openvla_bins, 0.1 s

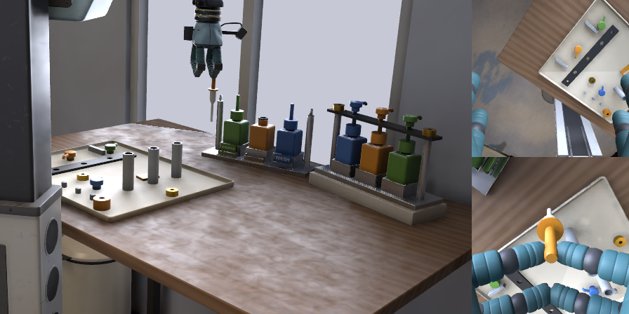R -71 -174 1521, -6 96 27, 21 27 -94, 3, tips 19 -9 109, 19 10 109, -19 6 107, -19 -6 107. L -472 -444 1530, -6 96 28, 99 8 -7, 112, tips 19 66 131, 19 -66 131, -19 -66 131, -19 66 131. Base. Camera 478, 6 -96 -28

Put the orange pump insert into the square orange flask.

144 123 142 129 137 131 0 128 128 128 128 128 128 128 128 128 128 128 128 128 128 128 128 128 128 255 128 128 128 128 128 128 128 128 128 128 128 128 128 128 128
